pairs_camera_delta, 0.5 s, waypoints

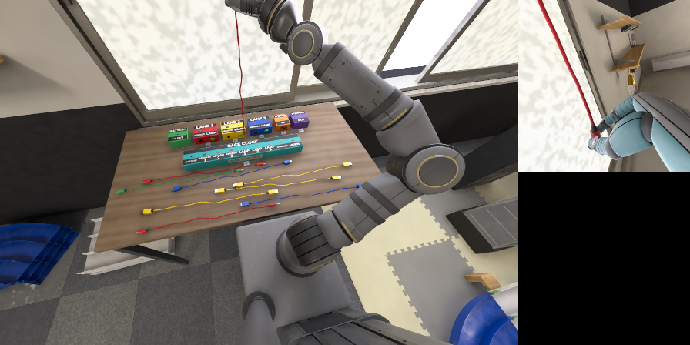R -47 -404 339, -18 -98 7, -98 17 -10, 2, tips 13 30 105, 14 50 106, 6 38 53. Base. Camera 627, 0 -53 -85

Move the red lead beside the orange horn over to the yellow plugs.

position x=+190 y=+69 z=-38 rotation rx=+0.0 ry=-0.1 rz=+0.0 grip=-1 thumb thumb_x=+1 thumb_y=+10 thumb_z=-3 index index_x=+1 index_y=-10 index_z=-3 middle middle_x=+0 middle_y=+0 middle_z=+0 | base forward=+0 left=+0 turn_left=+0.0
